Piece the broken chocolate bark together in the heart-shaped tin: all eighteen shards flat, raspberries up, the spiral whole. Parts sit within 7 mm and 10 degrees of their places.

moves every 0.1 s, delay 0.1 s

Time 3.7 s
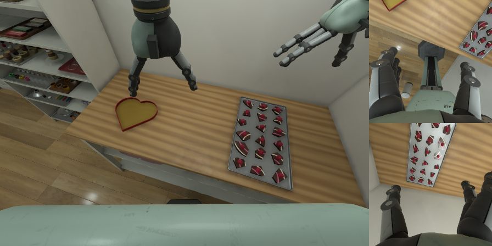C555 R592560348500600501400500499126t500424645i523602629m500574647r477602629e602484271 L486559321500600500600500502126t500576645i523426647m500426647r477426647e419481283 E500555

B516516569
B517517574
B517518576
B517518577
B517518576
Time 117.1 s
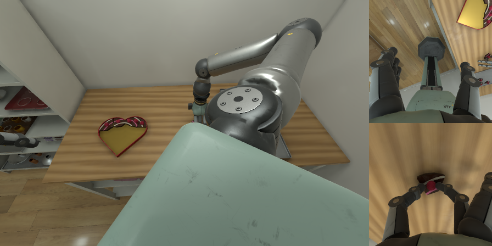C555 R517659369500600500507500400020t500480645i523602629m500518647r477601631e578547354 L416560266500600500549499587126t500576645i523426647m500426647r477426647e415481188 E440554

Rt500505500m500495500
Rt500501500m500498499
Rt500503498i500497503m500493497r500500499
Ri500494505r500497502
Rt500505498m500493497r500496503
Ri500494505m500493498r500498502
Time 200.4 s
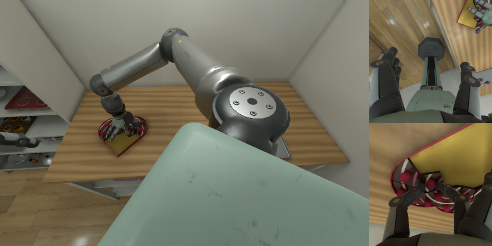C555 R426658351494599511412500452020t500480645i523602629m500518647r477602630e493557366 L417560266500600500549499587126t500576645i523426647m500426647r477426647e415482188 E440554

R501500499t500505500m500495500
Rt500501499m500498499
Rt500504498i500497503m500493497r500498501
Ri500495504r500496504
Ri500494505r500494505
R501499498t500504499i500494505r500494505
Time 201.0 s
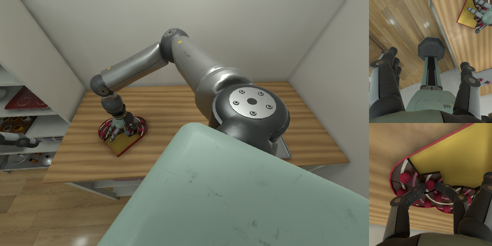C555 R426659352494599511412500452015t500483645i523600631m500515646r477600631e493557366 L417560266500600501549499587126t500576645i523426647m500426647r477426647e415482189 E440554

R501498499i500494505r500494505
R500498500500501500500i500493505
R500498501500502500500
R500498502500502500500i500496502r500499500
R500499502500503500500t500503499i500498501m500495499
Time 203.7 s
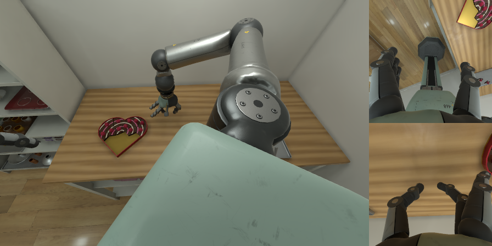C555 R482647375499599516400500498027t500477645i523595635m500522646r477602629e550552369 L417560266500600501549499587126t500576645i523426647m500426647r477426647e414482188 E440554

R561499523501514500500
R560499522501514500500
R559499522501513499500
R560500522502513499500e533491476
R560500522502514499500e527485477 Le499499502
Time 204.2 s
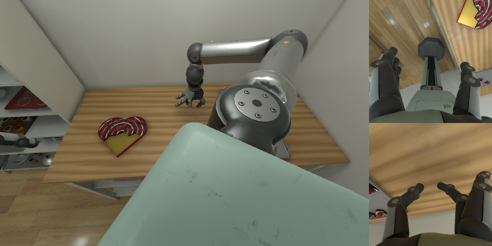C555 R515647389504599517403500524027t500477645i523595635m500522646r477602629e577554355 L416560266500600501549499587126t500576645i523426647m500426647r477426647e414482188 E440554

R560499523502514499500
R561498524501514500500
R560498523501514500500
R560499523502514499500e513499485
R560500523502514499500e508502491
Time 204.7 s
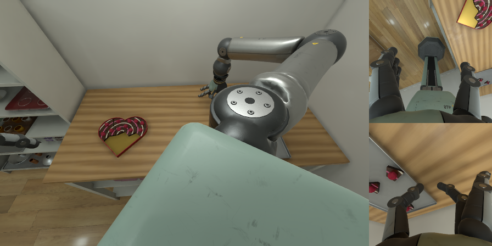C555 R548648403509598517413500549027t500477645i523595635m500522646r477602629e590549343 L416560266500600501549499587126t500576645i523426647m500426647r477426647e414482189 E440554

R561499523501514499500
R560499523501513499500
R560499523501513499500
R559499523502514499500
R557499522502513498500
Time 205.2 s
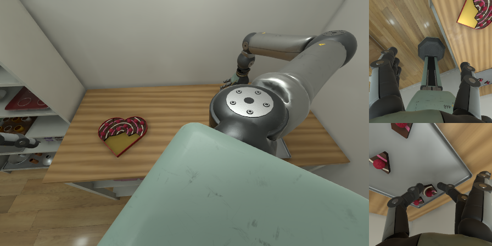C555 R582648416515598515428500570027t500477645i523595635m500522646r477602629e592549341 L416560266500600501549499587126t500576645i523426647m500426647r477426647e414482188 E440554

R555499521501512498500
R548500518501511499500
R539503515501509499500
R527506511501506499500
R518507506501504499500
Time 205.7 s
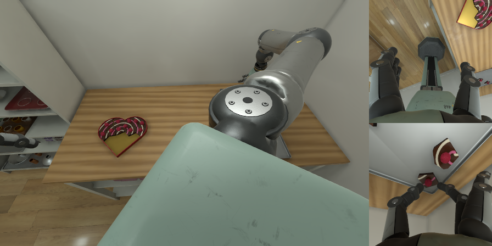C555 R609649427519597512445500583027t500477645i523595635m500522646r477602629e582551350 L416560266500600501549499587126t500576645i523426647m500426647r477426647e413482188 E440554

R510505502
R504504500501501499500
hold
hold
hold
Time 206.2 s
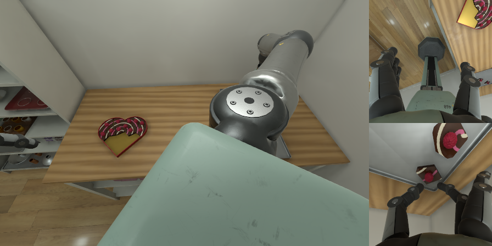C555 R614653430521597512448500585027t500477645i523595635m500522646r477602629e578554354 L416560266500600501549499587126t500576645i523426647m500426647r477426647e414482188 E440554

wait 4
R500498497
hold
hold
hold
R499502497
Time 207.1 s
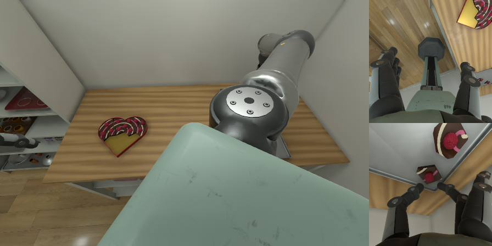C555 R614653429521597513448500585027t500477645i523595635m500522646r477602629e578554354 L416560266500600500549499587126t500576645i523426647m500426647r477426647e414482188 E440554

R499506496500501500500
R500509496
R499510498t500502500i500507494m500499500
R499508498t500506500m500496500
R500505498
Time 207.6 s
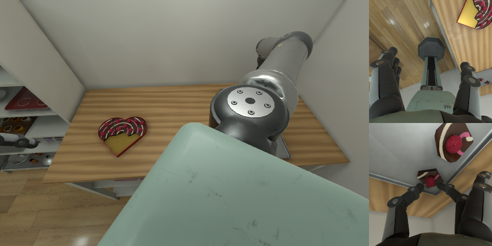C555 R614657429521597512449500586027t500477645i523596635m500522646r477602629e577555354 L416560266500600500549499587126t500576645i523426647m500426647r477426647e414482188 E440554

Rt500506500m500496500
R500500498t500506500m500496500
Rt500505500m500496500
Rt500505500m500501500
Rt500503499m500496499
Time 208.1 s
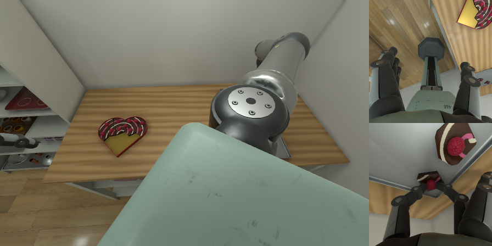C555 R614658429521597512449500586016t500484645i523600631m500518647r477602629e577556355 L416560266500600501549499587126t500576645i523426647m500426647r477426647e414482188 E440554

Rt500504498i500499501m500492497r500497503
Ri500497503r500495505
R500498499t500504498i500496503m500491497r500494505
R500496499i500496503m500492498r500495504
R500491498i500496503r500497502
R498485496500499500500t500505498i500495504e507499494
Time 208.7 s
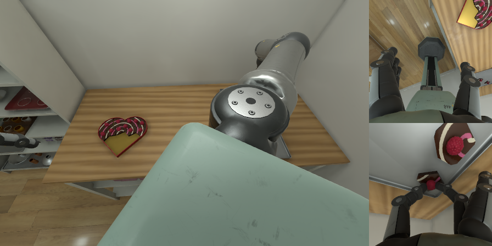C555 R614658429521597512449500586014t500485645i523596635m500517646r477594636e577555355 L416560266500600500549500587126t500576645i523426647m500426647r477426647e414482188 E440554

R491477493500494501500
R481473488500487501500i500498501r500502498
R468477481500476500500i500501499
R455487477500467500500e532490465
R447494474500462501500e526492467
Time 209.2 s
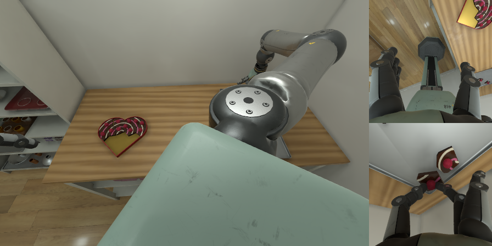C555 R603647423517597517428500569014t500485645i523590640m500517647r477589640e589550344 L416560266500600500549500587126t500576645i523426647m500426647r477426647e413482188 E440554

R444499472500460501500
R444501471500459501500
R442500472499459502500
R444499472499460501500e505494491
R445500472500459501500e502497496
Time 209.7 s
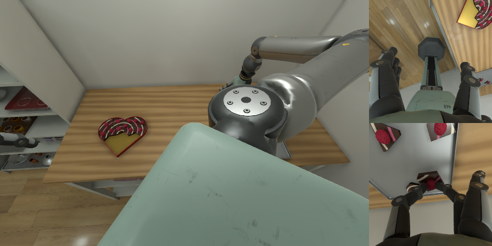C555 R572646409501597524400501501014t500485645i523590640m500517647r477589640e599544330 L416560266500600500549500587126t500576645i523426647m500426647r477426647e414482189 E440554

R444499472500459502500e500495499
R445499473499460501500e497495505
R443499473500458501500e492498512
R445499474500459501500e490498515
R445499474499460501500e487500520
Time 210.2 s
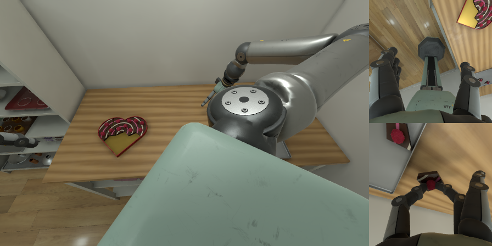C555 R541646394484597518428501430014t500485645i523590639m500517647r477589640e598542331 L416560266500600500549499587126t500576645i523426647m500426647r477426647e414482189 E440554

R444499473499459501500e484502524
R444498474500459501500e480505527
R445499474500460500500e474508531
R444498474500459501500e469511533
R444498474499459501500e466514534
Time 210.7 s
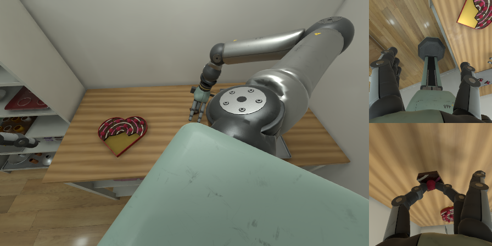C555 R510646380476597501497500400014t500485645i523590639m500517647r477589640e588543345 L416559266500600500549500587126t500576645i523426647m500426647r477426647e414482189 E440554

R443498475500459501500e459516536
R444499474500459500500
R442498474500459500500
R443500473500460500500
R443498474500460501500
